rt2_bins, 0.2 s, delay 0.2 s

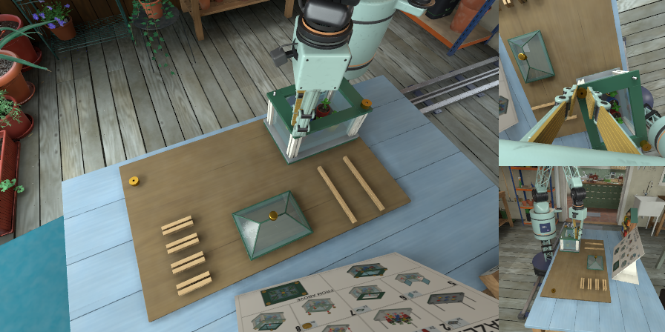R 704 209 177, 0 0 -100, -75 -66 0, 24. Base. Camera 1099 393 680, -37 -34 -86, -66 75 -1

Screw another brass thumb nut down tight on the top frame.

0 128 128 128 128 128 65 227 128 128 128
